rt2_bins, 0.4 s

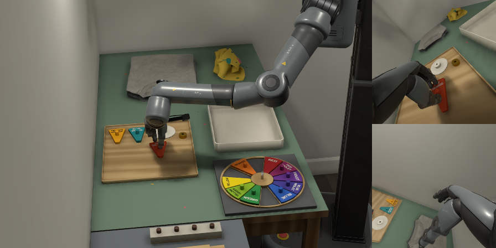R 588 92 488, 0 0 -100, 100 0 0, 96, tips 17 -13 122, 29 106 123, 6 107 125, -18 107 121. L 575 353 45, 3 -6 -100, -41 91 -7, 25, tips 17 -26 124, 25 -68 125, 6 -68 125, -13 -40 67. Base. Camera 129 2055 1189, 17 -83 -52, -98 -18 -3

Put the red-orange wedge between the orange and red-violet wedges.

0 128 128 128 128 128 128 0 128 128 128 128 128 128 128 128 128 128 128 128 128 128 119 128 128 128 224 128 122 128 127 134 128 128 134 128 128 128 128 128 128 128
